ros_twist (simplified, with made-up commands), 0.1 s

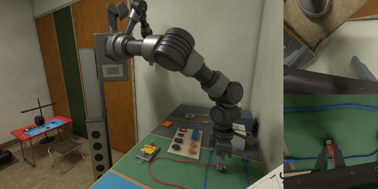R 463 -577 879, -1 1 -100, -45 -90 0, 16. L 352 354 1241, 0 0 -100, 0 100 0, 110. Base. Camera 139 -1019 1284, 8 97 -23, 99 -9 -4

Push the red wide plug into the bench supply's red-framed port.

right_twist: {linear: {x: 0.011, y: 0.027, z: 0.210}, angular: {x: 0.00, y: 0.00, z: 0.00}}
right_gripper: {position: 0.000}
left_twist: {linear: {x: 0.000, y: 0.000, z: 0.000}, angular: {x: 0.00, y: 0.00, z: 0.00}}
left_gripper: {position: 0.110}
cmd_vel: {linear: {x: 0.000, y: 0.000}, angular: {z: 0.00}}
